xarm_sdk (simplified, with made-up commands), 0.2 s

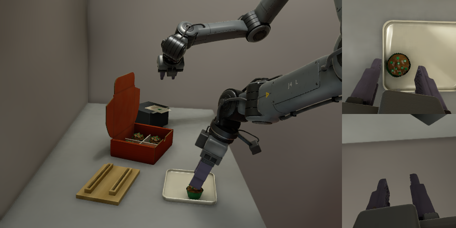R 500 -305 194, 33 -71 -62, 89 46 -6, 34. L 228 230 62, 34 3 -94, 8 -100 0, 54. Base. Camera 71 1015 475, 28 -91 -30, -95 -31 6
right.set_servo_cartesian([500.4, -305.1, 194.1, -174.2, 51.2, 122.0])
right.set_gripper_position(309)
left.set_servo_cartesian([228.2, 229.5, 61.8, 179.9, -20.1, 4.9])
left.set_gripper_position(488)
base.move(0.0, 0.0, 0.0)

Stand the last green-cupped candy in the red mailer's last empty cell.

right.set_servo_cartesian([500.4, -305.4, 194.2, -174.2, 51.2, 122.0])
left.set_servo_cartesian([232.7, 229.6, 38.8, 179.8, -20.1, 4.9])
base.move(0.1, -0.2, 0.0)
